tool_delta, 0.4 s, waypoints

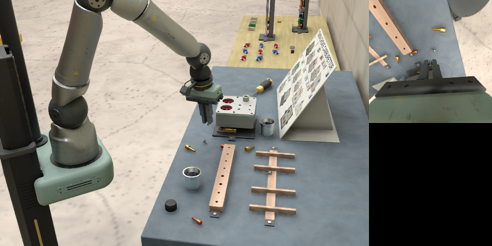R 50 657 1265, 11 99 2, -84 8 53, 9. Base. Camera 746, -2 47 88, 100 4 0

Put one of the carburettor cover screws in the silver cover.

R462497482497468507491 B500500500
